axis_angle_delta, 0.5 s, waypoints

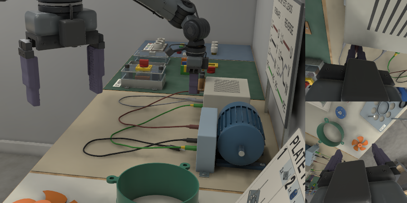R 340 -280 303, 0 0 -100, -42 -91 0, 94. L 222 499 58, 0 -1 -100, 34 -94 0, 11. Base. Camera 754 -745 513, -46 82 -35, 87 49 1

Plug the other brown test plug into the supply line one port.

right position: 0.0 0.0 0.0
left position: 2.0 0.8 0.2; rotation: 0.73 -0.67 -0.15 0.6; gripper: 0.0
base: 0.0 0.0 0.0
